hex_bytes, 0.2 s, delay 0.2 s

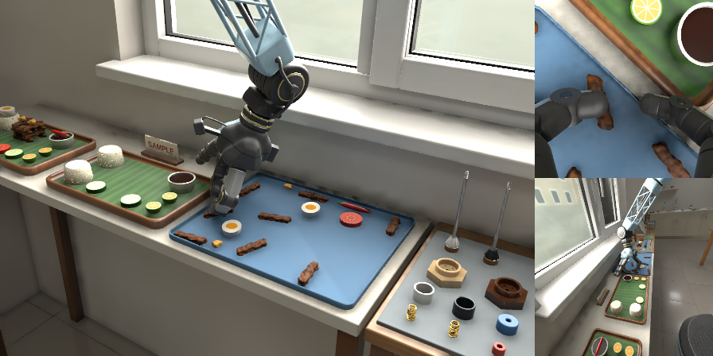R -94 516 913, -42 91 1, -14 -7 99, 28, tips 0 -27 157, 30 125 157, 0 25 160, -30 122 159. Camera 1336, 1 45 89, 100 -2 0

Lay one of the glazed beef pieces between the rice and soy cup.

7837EB7CC800800800CF0800800800800800800800800800800800800
